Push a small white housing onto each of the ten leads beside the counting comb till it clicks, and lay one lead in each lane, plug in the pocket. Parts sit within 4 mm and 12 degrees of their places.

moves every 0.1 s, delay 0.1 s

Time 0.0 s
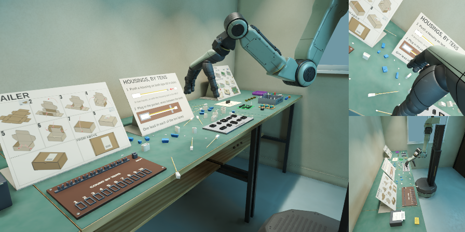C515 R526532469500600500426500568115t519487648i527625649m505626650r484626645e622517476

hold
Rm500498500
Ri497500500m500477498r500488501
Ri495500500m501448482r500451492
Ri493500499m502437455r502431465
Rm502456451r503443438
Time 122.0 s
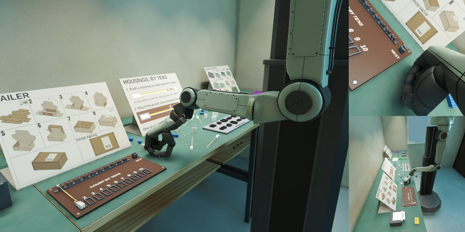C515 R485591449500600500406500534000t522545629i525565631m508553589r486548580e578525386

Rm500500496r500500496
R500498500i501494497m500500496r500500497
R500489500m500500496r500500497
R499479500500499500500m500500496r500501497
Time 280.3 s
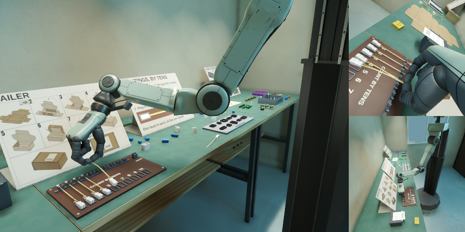C515 R432579415505600495432500427000t524549629i527563630m508554576r487552568e530530425

R499509498
R500509498501500500500
R501508499501502501500
R501506499501503501500
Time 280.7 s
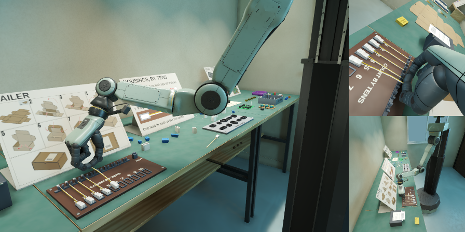C515 R431583414506600499434503425000t524549629i527563630m508554576r487552568e528529424

R501504500
R500503500
R501502499
R502502498500499500500
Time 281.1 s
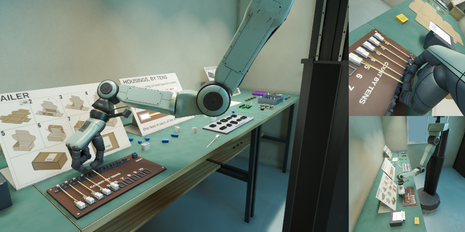C515 R432585414505600499432503427000t524549629i527563630m508554576r487552568e530530423

R502501498
R501500499500499500500
hold
hold
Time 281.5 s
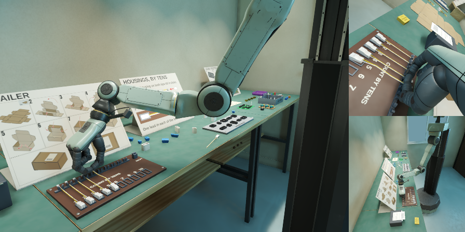C515 R432586414505600499433503426000t524549629i527563630m508554576r487552568e530530423

hold
hold
hold
hold
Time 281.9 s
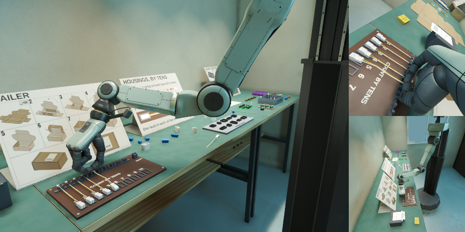C515 R432586414505600499433503426000t524549629i527563630m508554576r487552568e530530423

hold
Rt501506496i500495497
Rt500500499i500499500
Rt500499500i500501500
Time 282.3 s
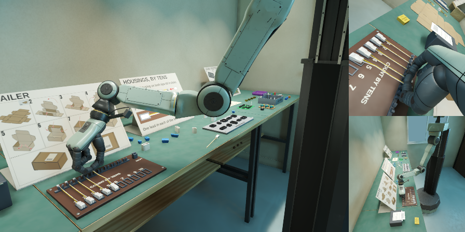C515 R432586414505600499433503426000t524549629i527563630m508554576r487552568e530530423

Rt500499500
Rt500499500i500502500
Rt500497500i500503500m500499503r500499502
Rt499494500i498507500m500499507r500498506
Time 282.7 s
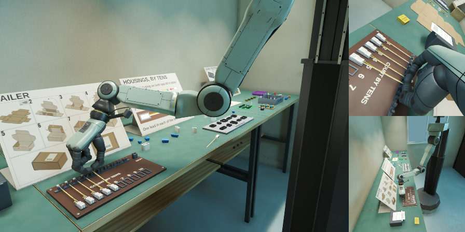C515 R432586414505600499433503426000t524548628i527565630m508554576r487552568e530530423

Rm500500507r500499506
Rm500500507r500499507
Rm500500507r500499506
Rr500498505
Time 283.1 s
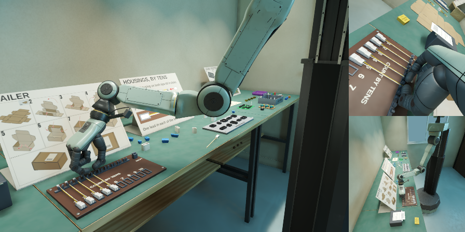C515 R432586414505600499433503426000t523542628i525571630m508553585r487550576e530530423

Rm500500503
Ri499500500
Rm500500501
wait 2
R500498500
R500496500
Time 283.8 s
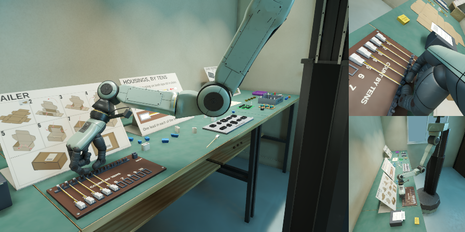C515 R432586414505600499433503426001t523542628i524571630m508552589r487548580e530530423

R502491502500501500500
R504484505500502500500
R510484516501505501500
R521492531501510501500
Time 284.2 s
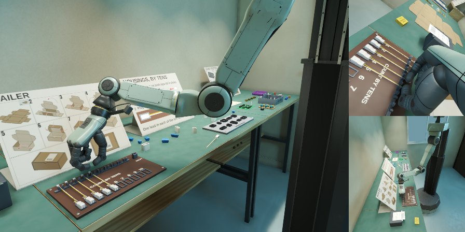C515 R433581415505600499432503427001t523542628i524571630m508552589r487548580e531531423

R529499543501514502500
R532501549502516502500
R534501550503517501500
R533501550503517501500
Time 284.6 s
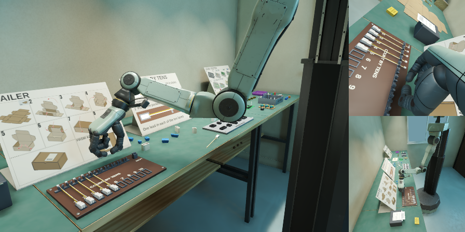C515 R445579432502600501419502442001t523542628i524571630m508552589r487548580e545536425

R533501550503517501500
R534501551504517501500
R533501550504517501500
R533501550503517500500
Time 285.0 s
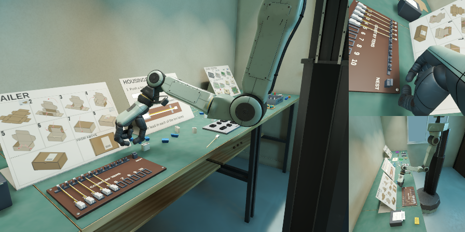C515 R460579454500600504406501465001t523542628i524571630m508552589r487548580e559539423

R533501551504517500500
R533500551504517500500
R533501550504517500500
R533501551504517500500
